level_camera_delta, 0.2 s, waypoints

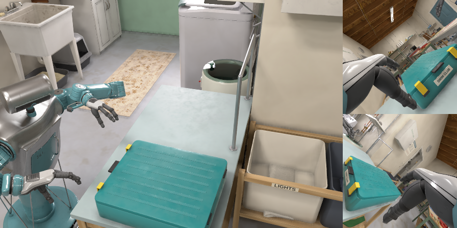R -391 832 761, 50 85 17, 80 -52 28, 96, tips 15 -12 123, 21 105 124, 4 106 125. L -321 890 1216, 51 77 -38, -62 63 46, 96, tips 15 12 123, 21 -106 124, 4 -106 125. Base. Camera 1893, -2 57 82, 100 4 0

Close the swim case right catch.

R494499496501502499500t500500500i500500500m500500500 L503486522504500504500t500500500i500500500m500500500 B500500500
